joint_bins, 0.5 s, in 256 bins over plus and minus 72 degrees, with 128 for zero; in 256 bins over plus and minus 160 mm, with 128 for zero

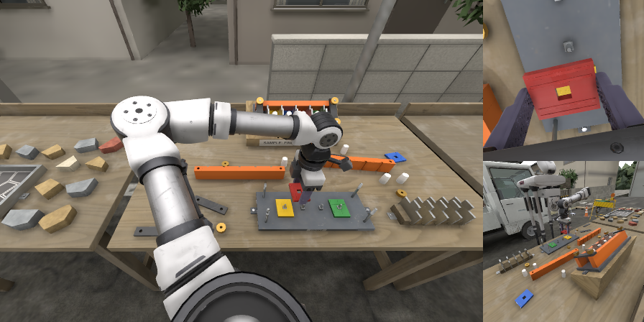R joints -36 108 89 123 74 81 2, 596 -178 100, 0 1 -100, -100 -3 0, 63. Torso joints 599. Base. Head 0 45. Camera 251 0 573, 71 0 -71, 0 -100 0

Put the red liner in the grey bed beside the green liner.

153 124 138 119 135 123 117 135 128 128 128 128 128 128
